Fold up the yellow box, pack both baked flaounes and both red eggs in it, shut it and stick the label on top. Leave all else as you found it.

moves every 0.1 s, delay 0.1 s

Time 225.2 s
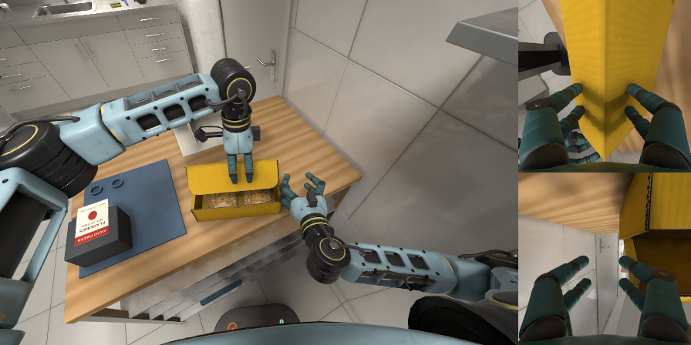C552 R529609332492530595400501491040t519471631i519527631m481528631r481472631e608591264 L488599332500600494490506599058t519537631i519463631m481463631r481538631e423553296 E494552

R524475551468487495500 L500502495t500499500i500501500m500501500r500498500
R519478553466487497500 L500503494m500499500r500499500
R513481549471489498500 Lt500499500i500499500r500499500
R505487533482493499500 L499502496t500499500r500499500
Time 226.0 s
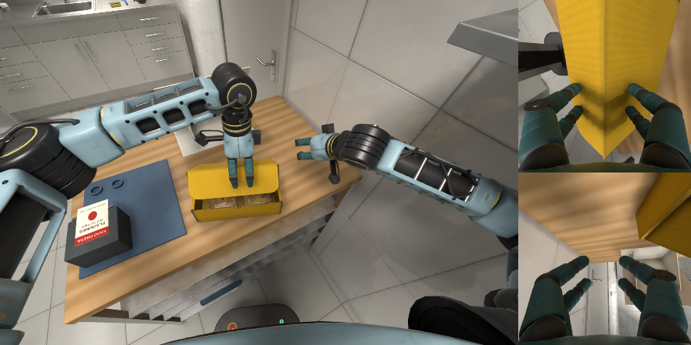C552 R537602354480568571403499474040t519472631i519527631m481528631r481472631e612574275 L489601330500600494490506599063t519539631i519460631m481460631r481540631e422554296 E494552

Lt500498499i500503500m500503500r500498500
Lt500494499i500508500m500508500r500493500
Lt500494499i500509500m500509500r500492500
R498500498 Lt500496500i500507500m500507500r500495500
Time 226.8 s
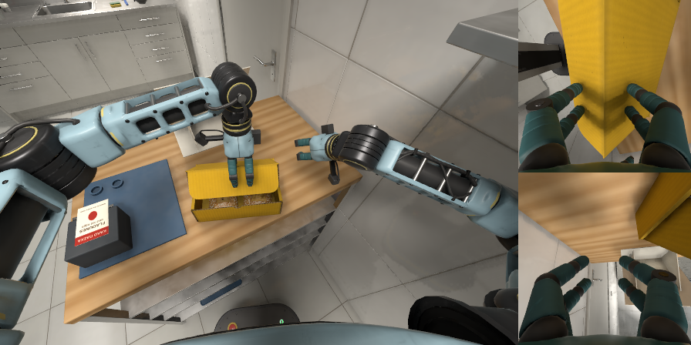C552 R537602354480568571403499474040t519472631i519527631m481528631r481472631e612575275 L488601331500600494490506599059t519538631i519462631m481462631r481539631e422554296 E494552

hold
Lm500499500r500501500
Lt501500500i501500500
hold
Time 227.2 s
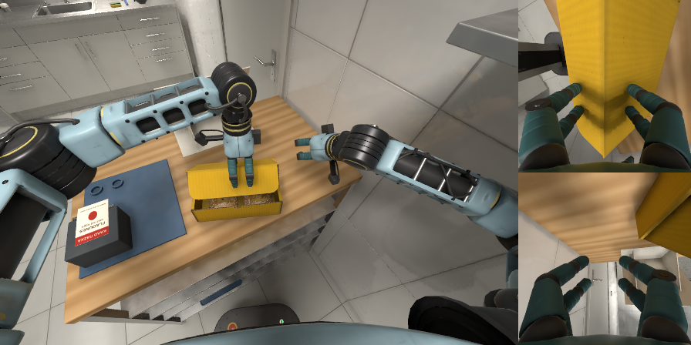C552 R537602354480568571403499474040t519472631i519527631m481528631r481472631e612575275 L488600331500600494490506599061t518538631i519461631m481461631r481539631e422554296 E494552

hold
R491508512493498499500
R483516525486496498500 Lt500501500
R476523534480493496500
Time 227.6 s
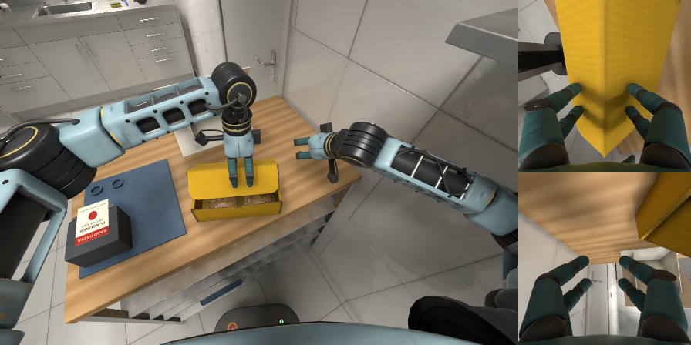C552 R534604358480572566404498472040t519472631i519527631m481528631r481472631e608577280 L488600331500600494490506599062t519538631i519461631m481460631r481539631e422554297 E494552

R473525536479493496500
R473525535478492496500
R472525534479493496500 Li500501500m500502500
R470524532479492496500
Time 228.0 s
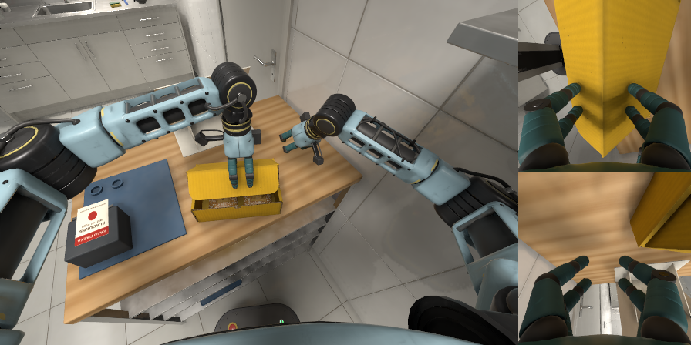C552 R526614370479588543406494465040t519472631i519527631m481528631r481472631e592579293 L489601330500600493490507599063t519539631i519460631m481459631r481539631e422554296 E494552

R467524529479493496500 Li500502500
R462521521480493496500
R459518512481493496500 Lm500503500
R458514503484494496500
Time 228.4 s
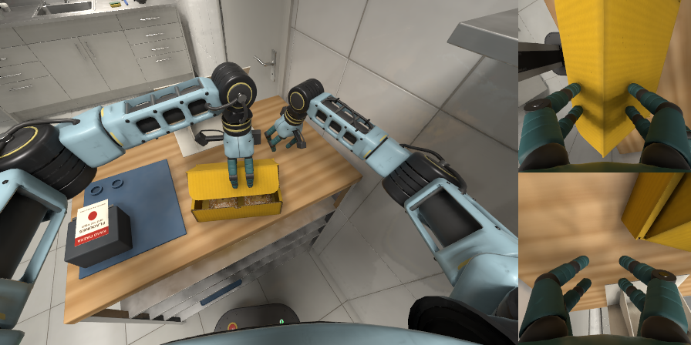C552 R514622378480596518409489459040t519472631i519527631m481528631r481472631e569575304 L489601330500600493490507599063t519539631i519460631m481460631r481539631e422554296 E494552

R459511498487495497500
R463509495492497498500 Li500503500
R467508493 Lm500503500
R475509492 Lm500504500
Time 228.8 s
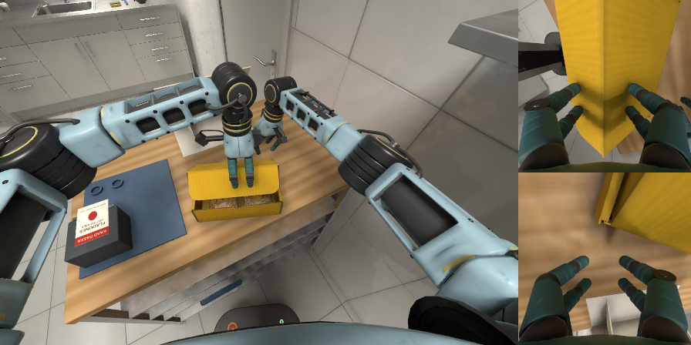C552 R502626377481598505411485457040t519472631i519527631m481528631r481472631e548569307 L489601330500600493490507599063t519539631i519460631m481460631r481539631e423554296 E494552

R481510492
hold
R496504496
Li500503501
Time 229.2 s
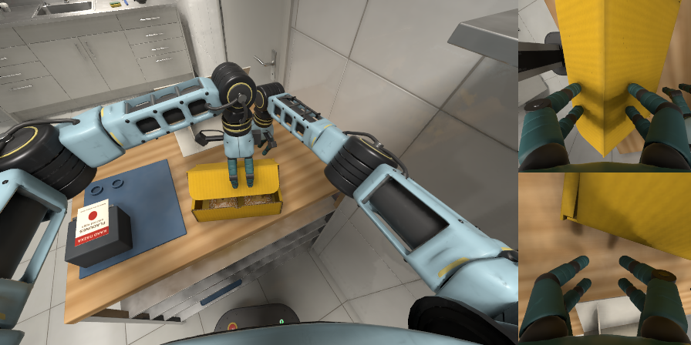C552 R497628376482598505411486457040t519472631i519527631m481528631r481472631e545569306 L489601330500600494490506599062t519539631i519461631m481460631r481539631e423554296 E494552

R500500498 Lm500504500
hold
Li500503500
hold
hold
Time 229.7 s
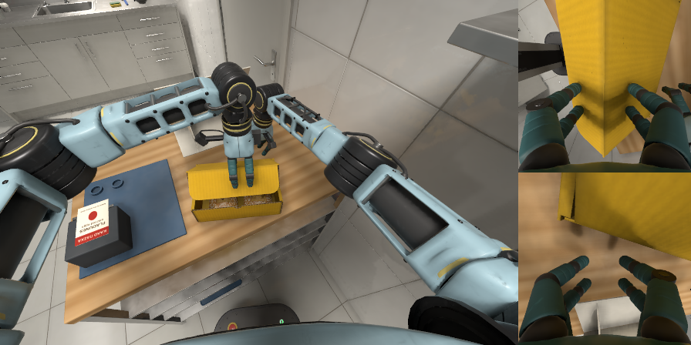C552 R496628376482598505411486457040t519472631i519527631m481528631r481472631e545569306 L489600330500600493490507599062t519539631i519461631m481461631r481539631e422554296 E494552

R501499493 L500502499501500500500t500497500i500504500m500505500r500496500
R501499488 L500503499503500500500t500493500i500509499m500510499r500490499
R502500486 L500504499507500500500
R502500488 L500505499511500501500
L500507500516500502500r500494500
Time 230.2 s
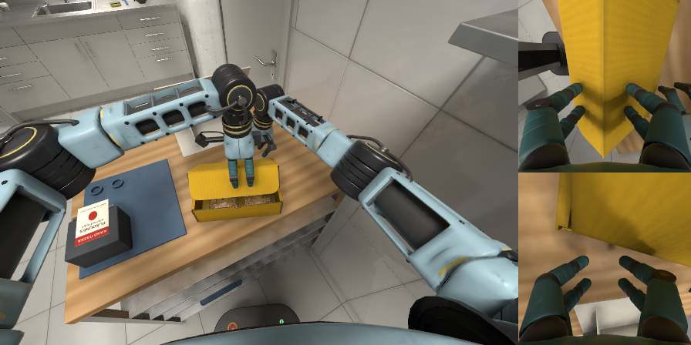C552 R497628373482598506411486457040t519472631i519527631m481528631r481472631e551573306 L489601330500600498490502599056t519535631i519463631m481464631r481536631e421554295 E494552

R501499496 L500509500519500502500
L500511500521500502500
L500513498522500502500m500505500
L501517495522500502500
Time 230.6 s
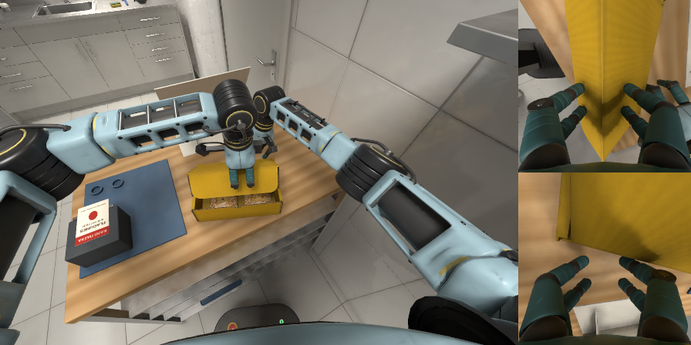C552 R497628372482598506411486457040t519472631i519527631m481528631r481472631e551573306 L489604331498598520490480597050t519532631i519466631m481467630r481531631e418554295 E494552

Ri500501501 L501520492522500503500t500502500i500499500m500498501r500504500
L501522489522500503500i500498501r500504500
L501520490518500502500i500497501m500497501
L501513493511500501500
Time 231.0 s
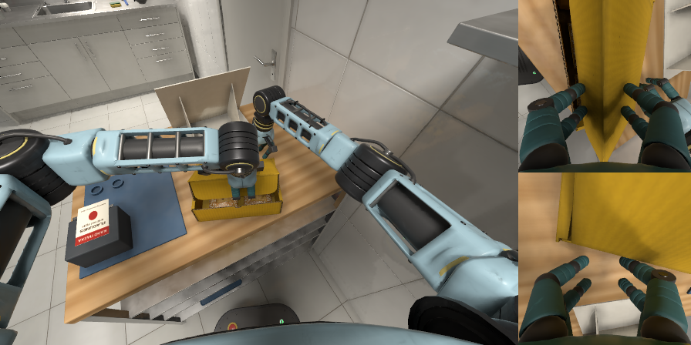C552 R497628372482598505411486457040t519472631i519528631m481528631r481472631e551573306 L489610329495590544491455589053t519534631i519465631m481465631r481534631e416556294 E494552

L500506497505500500500
hold
Li500501500m500501500
L500500499
